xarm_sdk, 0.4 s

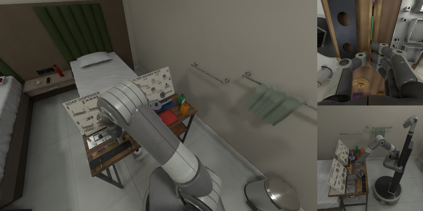R 426 412 37, 0 0 -100, 87 50 0, 0, tips 0 -12 176, 30 10 178, 0 11 178, -30 11 178. Base. Camera 19 150 823, 67 -6 -74, -8 -100 0
arm.set_servo_cartesian([425.6, 411.7, 37.3, -179.9, 0.0, 119.9])
arm.set_gripper_position(0)
arm.move_thumb(0.0, -11.6, 175.8)
arm.move_index(30.3, 10.0, 177.6)
arm.move_middle(0.0, 11.3, 178.1)
arm.move_ring(-30.3, 10.5, 177.8)
base.move(0.0, 0.0, 0.0)

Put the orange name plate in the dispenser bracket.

arm.set_servo_cartesian([425.6, 411.9, 49.1, -179.9, 0.0, 119.9])
arm.move_thumb(0.0, -8.6, 174.8)
arm.move_index(30.3, 10.4, 177.1)
arm.move_middle(0.0, 8.8, 176.8)
arm.move_ring(-30.3, 9.5, 177.8)
